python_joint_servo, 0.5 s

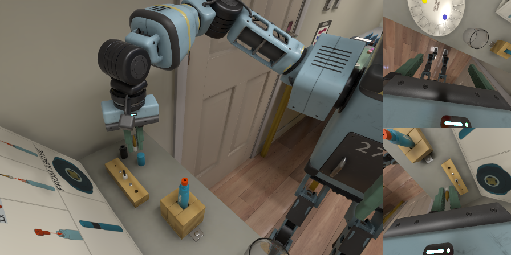R joints -14 121 20 82 119 -78 -56, 468 -539 176, 0 0 -100, 86 -51 0, 12. L joints 141 3 -97 79 -57 92 -105, 429 -52 291, 0 0 -100, 0 -100 0, 110. Torso joints 467. Base. Camera 714 -219 547, -66 -43 -62, -60 80 7
right.servo_j([-0.249, 2.120, 0.342, 1.434, 2.074, -1.360, -0.982])
right.gripper.move(0.012)
left.servo_j([2.466, 0.047, -1.690, 1.380, -0.997, 1.598, -1.835])
left.gripper.move(0.110)
torso.move(0.467)
base.move(0.000, 0.000, 0.000)

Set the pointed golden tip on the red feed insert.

right.servo_j([-0.196, 2.232, 0.419, 1.678, 2.127, -1.338, -0.908])
right.gripper.move(0.011)
left.servo_j([2.473, 0.047, -1.687, 1.379, -0.996, 1.601, -1.834])
torso.move(0.465)
